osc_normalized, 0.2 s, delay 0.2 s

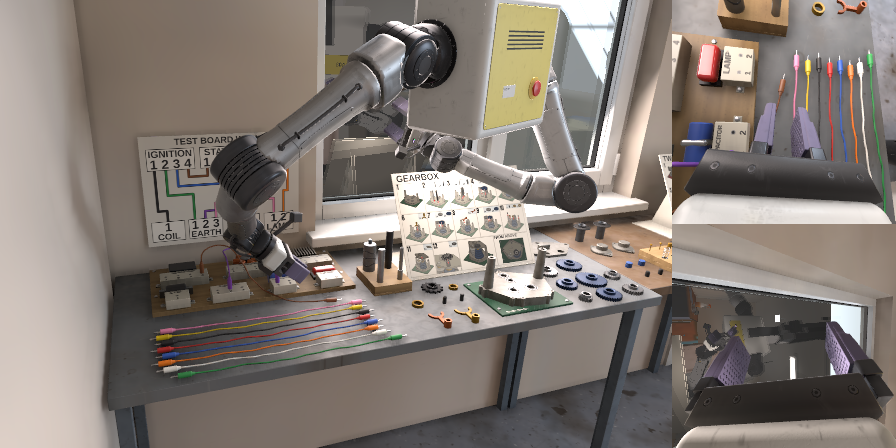R 283 -63 1185, 85 20 48, -52 38 76, 94. L 255 303 851, -40 -64 -66, -85 52 0, 22. Base. Camera -616 1081 1411, 65 -67 -35, -71 -70 3

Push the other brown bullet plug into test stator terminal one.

[0.000, 0.000, 0.000, 0.000, 0.000, 0.000, -1.00, -0.014, -0.010, -0.046, -0.042, 0.011, 0.043, 0.53, 0.000, 0.000, 0.000]
